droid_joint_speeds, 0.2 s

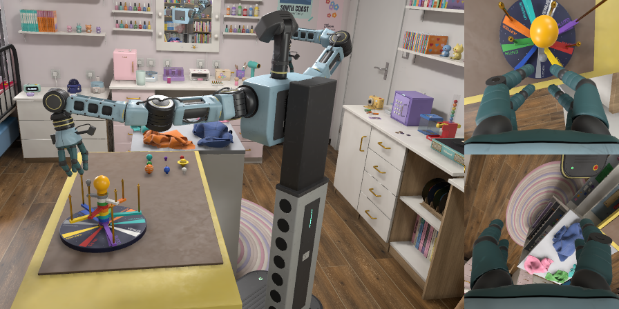R joints 15 130 -8 102 -51 91 94, 357 -443 370, 0 0 -100, 0 100 0, 112, tips 19 -66 131, 19 66 131, -19 66 131, -19 -66 131. L joints 77 82 -59 36 -113 112 83, 266 729 215, -23 -9 -97, -66 75 9, 22, tips 19 20 131, 19 -19 131, -19 -19 131, -19 19 131. Torso joints 723. Base. Camera -914 1328 766, 62 -70 -36, -73 -68 5

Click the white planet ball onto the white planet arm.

[0.07, 0.02, -0.03, 0.05, 0.01, 0.01, 0.02, 0.00, 0.000, 0.000, 0.000, 0.000, 0.000, 0.000, 0.000, 0.000, 0.000, 0.000, 0.000, 0.000, -0.02, 0.03, 0.00, 0.01, 0.03, -0.01, -0.02, 0.80, 0.000, 0.000, 0.000, 0.000, 0.000, 0.000, 0.000, 0.000, 0.000, 0.000, 0.000, 0.000, 0.000, -0.122, 0.086, -0.28]
